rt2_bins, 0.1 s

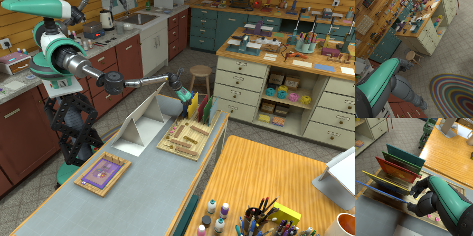R 585 -506 158, 16 37 -92, 50 -83 -25, 19, tips 15 30 124, 24 64 125, 7 63 125, -10 40 67, -22 39 60. L 508 224 585, 0 0 -100, -100 0 0, 96, tips 15 12 123, 21 -106 124, 4 -106 125, -13 -107 122, -28 -104 102. Base. Camera -153 -1488 977, 45 65 -61, 82 -57 1

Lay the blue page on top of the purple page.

0 129 131 122 128 128 128 205 128 128 128 128 128 128 128 128 128 128 128 128 128 128 128 128 128 128 128 128 128 0 128 128 128 128 128 128 128 128 128 128 128 128 128 128 128 128 128 128
